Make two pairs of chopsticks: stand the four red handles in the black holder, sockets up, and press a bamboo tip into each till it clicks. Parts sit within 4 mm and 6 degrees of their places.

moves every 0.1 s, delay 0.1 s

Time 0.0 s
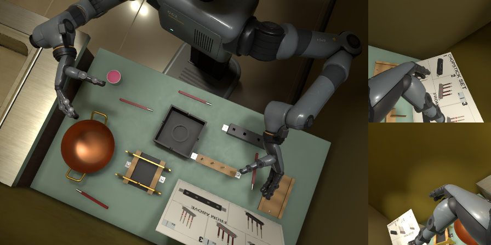C580 R430706302577517439438496421096t517487622i529606624m506607625r482607621e414764411 L554731242429516432432461562096t517513622i529394624m506393625r482393621e632733351

hold
R500498500 L500498500
R500493500e500493500 L500493500e500493500
R500486500e501485501 L500486500e500485500
R500479500e500479500 L500479500e500479500
R500474501e498476498 L500474501e500478499
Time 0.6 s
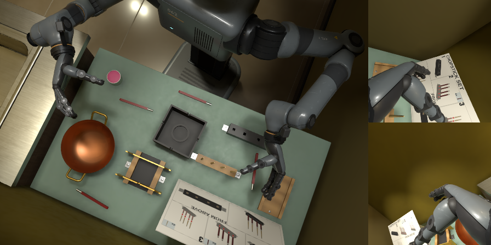C580 R430700301577517439438496421096t517487622i529606624m506607625r482607621e414759411 L554725242429516432432461562096t517513622i529394624m506393625r482393621e632727351

R500473500e497476498 L500474500e500478499
R500475500e498477499 L500476500e500478499
R500479500e500479500 L500478500e500478500
R500480500e501480501 L500480500e500479500
R500479500e500479500 L500479500e500479500
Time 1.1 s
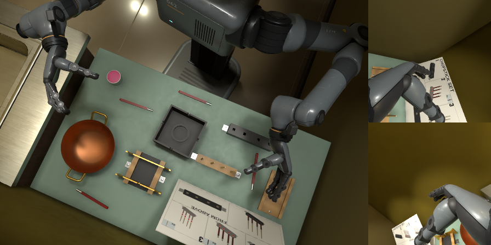C580 R430687302577517439438496421096t517487622i529606624m506607625r482607621e413746410 L554712242429516432432461562096t517513622i529394624m506393625r482393621e632715351

R500480500e500480501 L500480500e500479501
R500481500e501480501 L500481500e500480501
R500480500e501480501 L500480500e500479501
R500480500e501480501 L500479500e500479501
R500484500e503482502 L500484500e500480502
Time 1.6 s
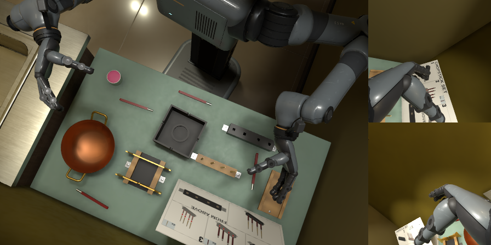C580 R430676302577517439438496421096t517487622i529606624m506607625r482607621e413735410 L554701242429516432432461562096t517513622i529394624m506393625r482393621e632704351

R500491500e503489502 L500491500e500486502
hold
hold
R500499500 L500499500
hold
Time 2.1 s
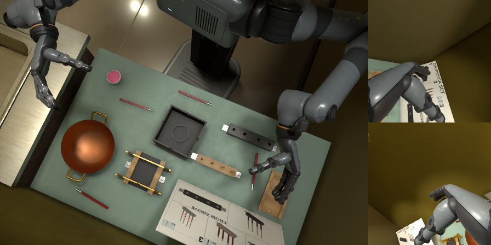C580 R430673301577517439438496421096t517487622i529606624m506607625r482607621e414732411 L554699242429516432432461562096t517513622i529394624m506393625r482393621e632700351

hold
B499500503
B497500512
B494500526
R502499500 L502500501 B491500541
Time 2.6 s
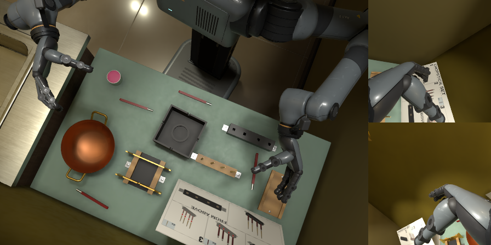C580 R433673299579517441441496419096t517487622i529606623m506607625r482607621e414732408 L559699244431516430430461560096t517513622i529394624m506393625r482393621e634700356

Le501495501 B487499553
L503499501 B485499562
R502499501 B483499568
L501499501e501496502 B482499572
Le501495501 B482499575
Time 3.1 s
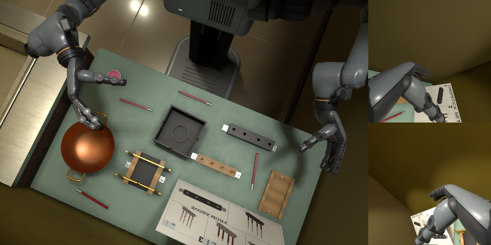C580 R458673290589517459459496409096t517487622i529606623m506607625r482607621e415732394 L592699262447516417419461544096t517513622i529394624m506393625r482393621e641699382

B482499574
R500500500 B483499569
B485499561
B487499552
L498500499 B490499540
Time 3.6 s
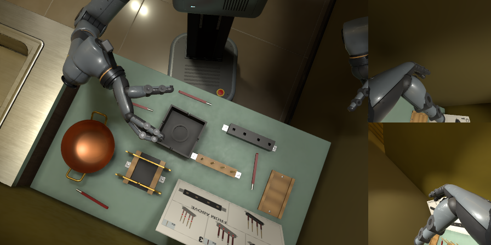C580 R492673285597517485485496401096t517487622i529606623m506607625r482607621e423732371 L629699295471516406410461521096t517513622i529394623m506393625r482393621e642698428

R498500499 B493500526
R498500499 L498500498e500506498 B497500512
R497501499 L498500497e499510497
R498501499
hold
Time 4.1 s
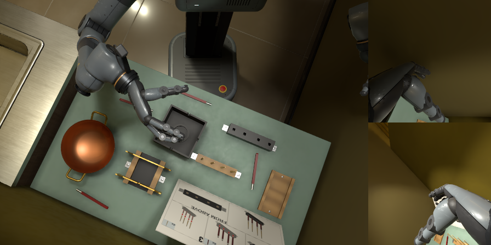C580 R497673284598517489490496401096t517487622i529606623m506607625r482607621e425732368 L634699301476516404409461516096t517513622i529394623m506393625r482393621e641700435

hold
hold
hold
hold
hold
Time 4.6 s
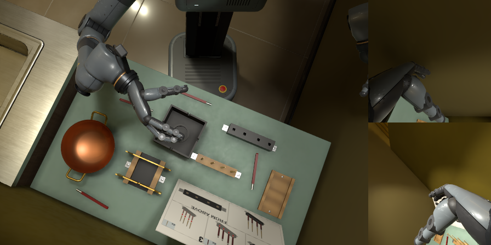C580 R498673285598517489490496401096t517487622i529606623m506607625r482607621e425732368 L634699301476516404409461516096t517513622i529394623m506393625r482393621e641700435

Lm500503500
Lm500519498r501513502
Lm500547484r504545493
Li500501500m500557461r505561469
Lm500542455r503550451
